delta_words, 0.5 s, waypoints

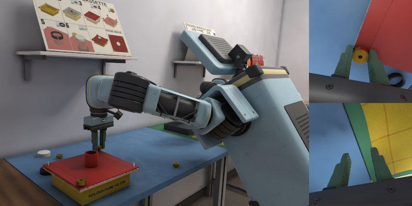R 294 320 1350, 1 100 0, 73 -1 68, 35. L -201 319 941, 0 100 0, -57 0 -82, 26. Base. Camera 410, 1 15 99, 100 -4 0

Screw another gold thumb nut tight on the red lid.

R right 0 L ccw 2 open 15 B500500500
